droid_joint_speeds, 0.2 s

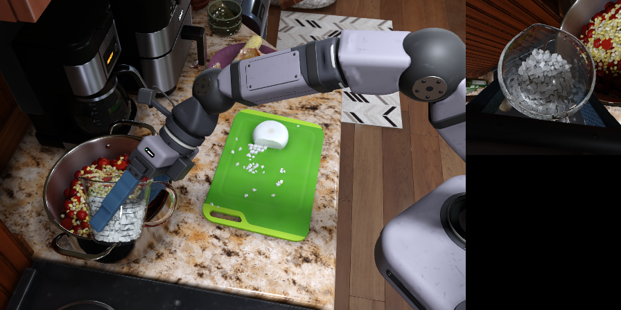R joints -42 34 84 57 41 165, 418 522 214, 0 74 -67, 33 -64 -70, 103. Torso joints 879. Camera -17 589 910, 49 -35 -80, -57 -82 0

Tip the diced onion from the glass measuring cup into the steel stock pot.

[0.00, 0.00, -0.01, -0.01, 0.00, 0.01, 0.27, 0.000]
